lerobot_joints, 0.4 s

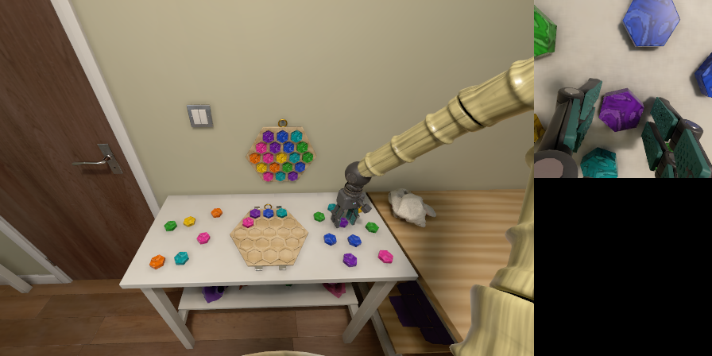R joints 142 39 -1 114 -59 -35 26, 622 -455 28, 0 0 -100, 1 100 0, 57. Torso joints 597. Base. Head -13 36. Camera 136 -20 661, 78 -18 -59, -22 -97 0
{"j1.pos": 142.4, "j2.pos": 39.2, "j3.pos": -1.2, "j4.pos": 114.4, "j5.pos": -58.6, "j6.pos": -34.9, "j7.pos": 26.1, "grip.pos": 51, "t1.pos": 597.2, "forward.pos": 0.0, "left.pos": 0.0, "turn_left.pos": 0.0, "pan.pos": -13.0, "tilt.pos": 36.3}

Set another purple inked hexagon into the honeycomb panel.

{"j1.pos": 142.4, "j2.pos": 39.3, "j3.pos": -1.1, "j4.pos": 114.3, "j5.pos": -58.5, "j6.pos": -35.0, "j7.pos": 26.0, "grip.pos": 33, "t1.pos": 597.2, "forward.pos": 0.0, "left.pos": 0.0, "turn_left.pos": 0.0, "pan.pos": -13.0, "tilt.pos": 36.3}
